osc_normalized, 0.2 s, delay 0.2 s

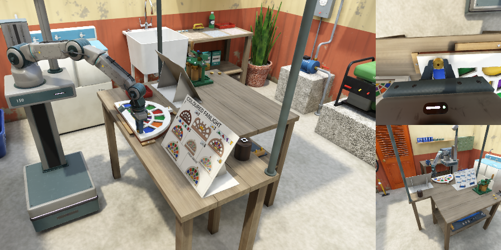R 573 451 54, 0 -1 -100, -100 -5 0, 25. Base. Camera 1780 45 870, -73 43 -53, 49 87 3

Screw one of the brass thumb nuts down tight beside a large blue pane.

[0.001, -0.005, 0.000, 0.004, -0.003, 0.543, 0.27, -0.001, 0.000, 0.004]
